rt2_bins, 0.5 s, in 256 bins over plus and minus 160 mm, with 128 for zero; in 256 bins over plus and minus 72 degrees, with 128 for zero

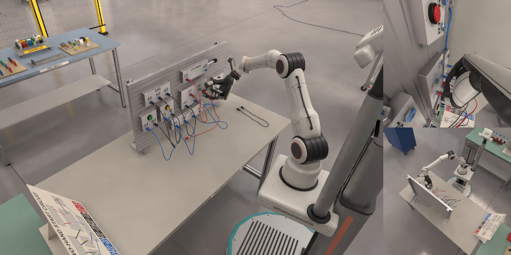R 708 -256 243, 68 73 -9, -3 -9 -100, 0, tips 24 52 155, 26 79 157, 9 64 89, -14 61 80, -31 60 72. Base. Camera 43 970 1093, 40 -67 -63, -85 -52 1

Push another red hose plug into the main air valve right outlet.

0 128 128 128 128 128 128 255 128 128 128 128 129 128 128 128 128 128 128 128 128 128 128 128 128 128
